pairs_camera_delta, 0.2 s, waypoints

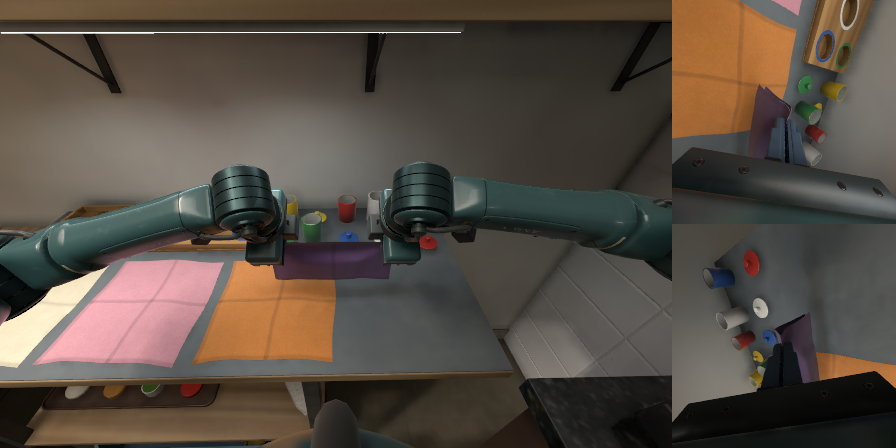R 95 34 489, 1 31 95, 1 95 -31, 2. L -104 34 490, -1 30 96, -1 -96 29, 2. Base. Head 0 38. Camera 481, 0 -79 -61

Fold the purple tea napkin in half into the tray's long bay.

R: position x=+1 y=+0 z=+0 rotation rx=+0.0 ry=+0.1 rz=+0.0 grip=-2 | L: position x=+0 y=+0 z=+0 rotation rx=+0.0 ry=-0.1 rz=+0.0 grip=-2 | base forward=+0 left=+0 turn_left=+0.0
